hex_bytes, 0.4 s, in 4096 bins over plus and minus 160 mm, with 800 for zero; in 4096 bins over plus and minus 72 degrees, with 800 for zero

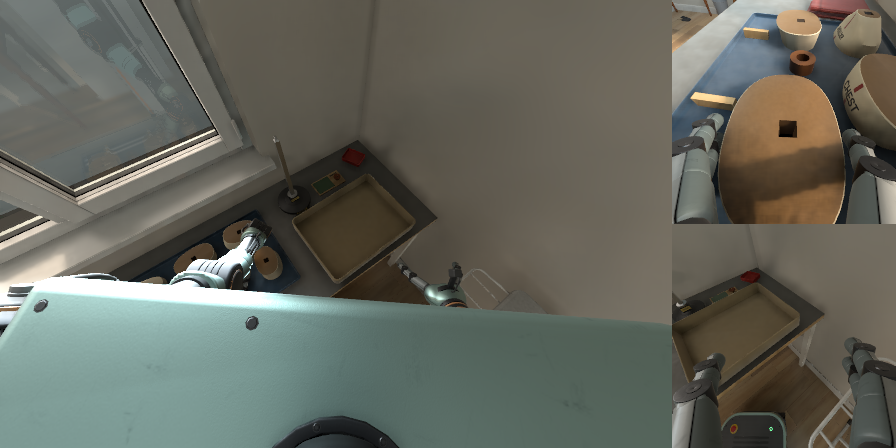R 259 624 170, 3 63 77, 100 1 -4, 126, tips 0 -75 146, 12 74 147, -12 74 147. L -399 862 202, -57 64 -52, -67 0 74, 126, tips 0 74 145, 12 -74 147, -12 -74 147. Base. Head 4 64. Camera 897, 0 90 44, 100 0 0

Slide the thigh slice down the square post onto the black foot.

8008008008008008000008008008008008008008008008007F280F7FD800800800000800800800800800800800800800800800800800800
